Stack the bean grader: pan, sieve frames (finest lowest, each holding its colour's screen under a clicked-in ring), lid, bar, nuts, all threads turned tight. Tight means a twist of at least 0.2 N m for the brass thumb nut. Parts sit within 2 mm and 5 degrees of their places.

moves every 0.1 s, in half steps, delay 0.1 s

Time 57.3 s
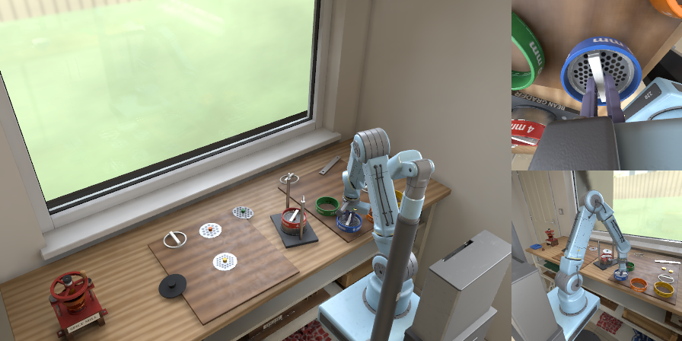C534 R599802600500600500591500458011e596684553

R500478500
R499488502
hold
R500498500
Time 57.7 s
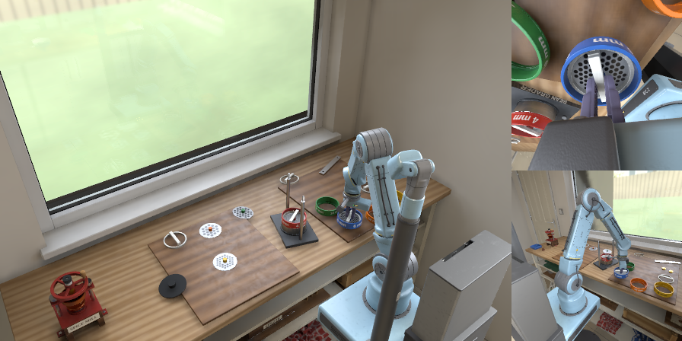C534 R599798600500600500591500458011e598682549

hold
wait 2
R492482500
R481462500
R465440500
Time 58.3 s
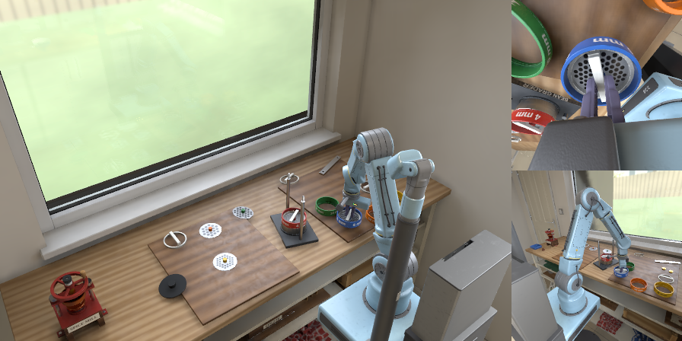C534 R598795600500600500591500458011e598682548

R450424499
R440420498
R434422498
R432424498
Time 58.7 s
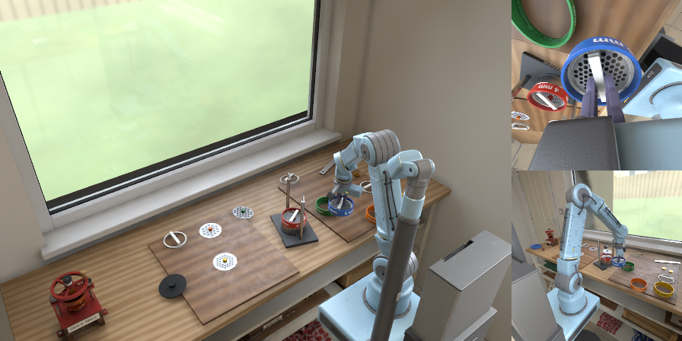C534 R586779600500600500591500458011e599678538

R430428497
R421448499
R408468499
R402486499
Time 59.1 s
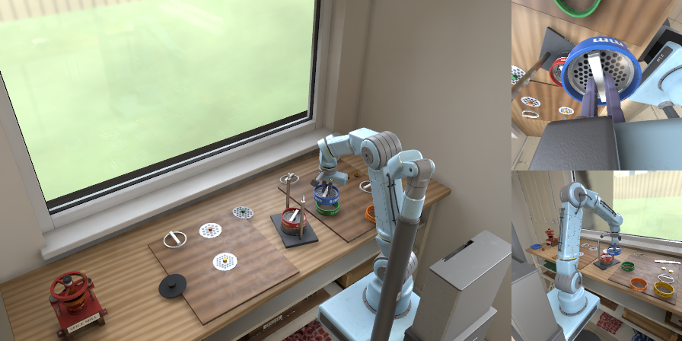C534 R569765600500600500591500458011e598676532

R404500498
R425522498500500500500
R448544499
R468566501e455520518
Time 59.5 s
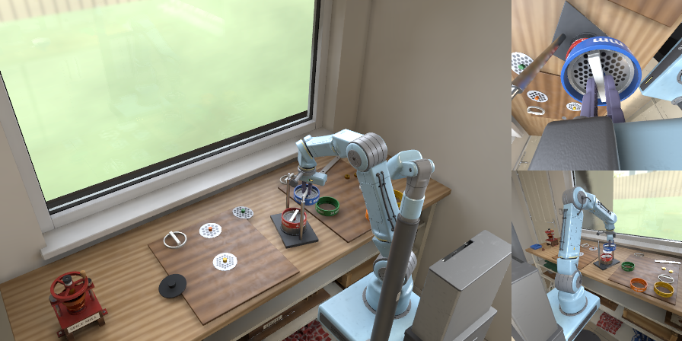C534 R551767599500600500591500458011e588680535

R485576500
R494562498
R500540500
R500518500
